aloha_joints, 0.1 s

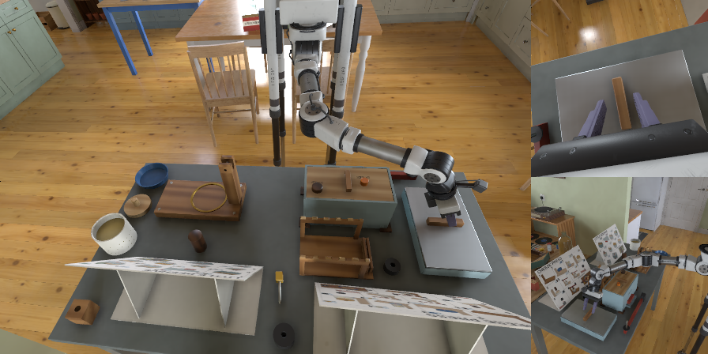R joints 0 81 -84 64 -88 67 -30, 782 447 100, -1 46 -89, 100 3 0, 48. Torso joints 672. Base. Camera 1338 29 848, -66 -15 -74, -14 99 -8
[-0.007, 1.409, -1.471, 1.119, -1.529, 1.173, -0.527, 0.44, 0.672, 0.000, 0.000, 0.000]

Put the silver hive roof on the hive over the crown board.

[-0.009, 1.375, -1.489, 1.104, -1.547, 1.138, -0.538, 0.44, 0.672, 0.000, 0.000, 0.000]
